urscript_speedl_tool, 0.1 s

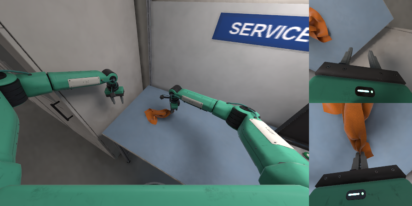R 143 653 538, 1 100 0, 0 0 100, 3. L -260 529 522, 0 100 0, -99 0 -11, 48. Base. Head 0 46. Camera 723, 0 72 69, 100 0 0

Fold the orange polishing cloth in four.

speedl(in_tool([0.000, 0.000, 0.000, 0.00, 0.00, 0.00]), a=5) # right
rq_move(250) # right
speedl(in_tool([0.000, 0.000, 0.000, 0.00, 0.00, 0.00]), a=5) # left
rq_move(143) # left
set_base([0.000, 0.000, 0.00])
set_head([0.00, 0.00])
